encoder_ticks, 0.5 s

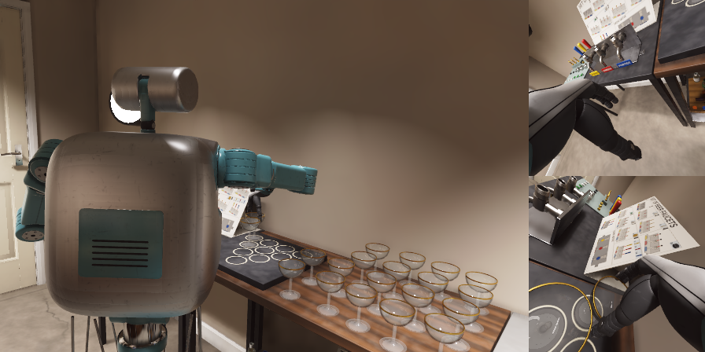R joints 80 47 -79 71 82 -46 -2, 637 -295 126, 2 3 -100, 91 42 3, 91, tips 15 -7 124, 21 97 127, 4 101 126. L joints 39 35 -68 142 8 -107 74, 347 115 91, 0 0 -100, -100 0 0, 88, tips 15 5 124, 21 -98 125, 4 -98 125. Torso joints 313. Base. Camera -902 -270 555, 99 -4 -16, -3 -100 4
2957,2584,1145,2857,2983,1525,2020,91,15,-7,124,21,97,127,4,101,126,2493,2449,1277,3661,2144,831,2893,88,15,5,124,21,-98,125,4,-98,125,313,0,0,2048

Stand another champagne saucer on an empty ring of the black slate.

2971,2590,1150,2869,2983,1505,2028,96,15,-11,123,21,106,124,4,103,126,2493,2449,1278,3661,2144,831,2893,88,15,5,124,21,-98,125,4,-98,125,313,0,0,2048
